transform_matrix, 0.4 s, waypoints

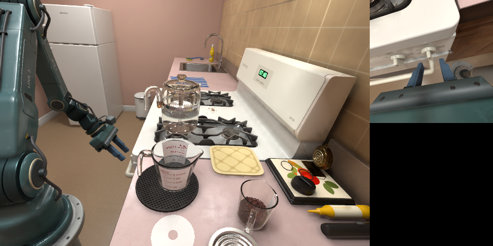R 285 168 866, 44 -44 -78, -71 -70 0, 40. Camera 48 -372 1308, 64 60 -47, 70 -71 5
matrix: 0.547 -0.713 0.438 0.285 -0.558 -0.701 -0.444 0.168 0.624 -0.001 -0.782 0.866; gripper: 0.040

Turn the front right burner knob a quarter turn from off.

matrix: 0.485 -0.714 0.505 0.305 -0.492 -0.700 -0.517 0.149 0.723 0.002 -0.691 0.841
